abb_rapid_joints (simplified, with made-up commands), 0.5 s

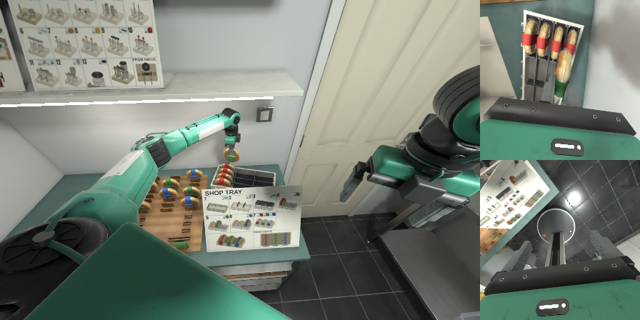R joints 108 41 -81 126 -66 98 -91, 403 -131 524, 0 0 -100, 0 -100 0, 110. L joints 66 39 -65 62 70 -89 -53, 728 378 228, 0 0 -100, 96 29 0, 17. Torso joints 873. Base. Head 26 43. Camera 131 38 809, 65 32 -68, 44 -90 0
T_ROB_R: MoveAbsJ [108.2,40.8,-81.1,126.5,-66.5,98.0,-91.5], v10, fine, tool0;
T_ROB_R: g_MoveTo 110.0;
T_ROB_L: MoveAbsJ [66.3,38.7,-65.4,62.5,69.6,-89.5,-53.1], v10, fine, tool0;
T_ROB_L: g_MoveTo 16.9;
Set_torso [873.1];
Set_base [0.0,0.0,0.0];
Set_head [26.1,43.0];

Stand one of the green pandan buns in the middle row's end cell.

T_ROB_R: MoveAbsJ [108.3,40.7,-81.1,126.6,-66.4,98.0,-91.3], v10, fine, tool0;
T_ROB_L: MoveAbsJ [68.1,26.9,-68.3,49.5,67.7,-85.6,-55.1], v200, fine, tool0;
T_ROB_L: g_MoveTo 15.4;
Set_base [0.0,-0.2,0.0];
Set_head [26.0,42.9];
